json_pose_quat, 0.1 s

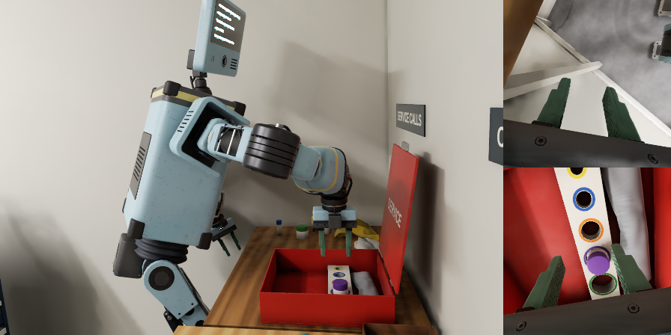R 308 -420 884, 1 1 -100, 85 -52 0, 55. L 202 182 707, 36 -21 -91, -91 13 -39, 39. Base. Camera -239 -1288 1285, 34 93 -16, 93 -36 -6
{"right": {"position": [0.308, -0.420, 0.884], "rotation": [0.003, -0.871, -0.490, -0.007], "gripper": 0.055}, "left": {"position": [0.202, 0.182, 0.707], "rotation": [0.073, -0.627, 0.749, -0.202], "gripper": 0.039}, "base": [0.000, 0.000, 0.000]}

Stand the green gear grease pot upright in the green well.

{"right": {"position": [0.329, -0.376, 0.889], "rotation": [0.003, -0.872, -0.489, -0.007], "gripper": 0.058}, "left": {"rotation": [0.073, -0.627, 0.749, -0.203]}}
